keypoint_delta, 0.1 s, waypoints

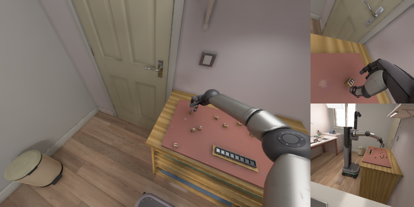R 241 512 474, 0 100 -1, -9 1 100, 25, tips 13 13 105, 13 64 106, 5 37 61, -8 34 55. Base. Head 23 45. Camera 1438, 0 71 71, 100 0 0

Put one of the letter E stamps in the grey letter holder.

R499504501502500486500500514t499491499i500511500m500500501r500500501 B500500500
